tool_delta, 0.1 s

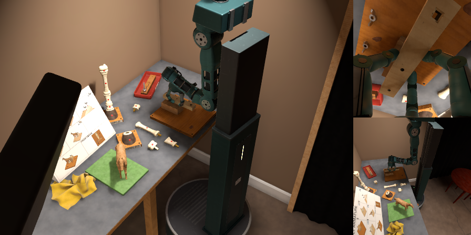R 6 1349 1724, 2 100 5, -58 5 -81, 42, tips 0 -34 153, 23 13 151, -24 14 151. Base. Camera 2252, 0 65 76, 100 0 0

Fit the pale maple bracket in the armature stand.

R500500505500500500485t500515495i496493498m506496498 B500500500
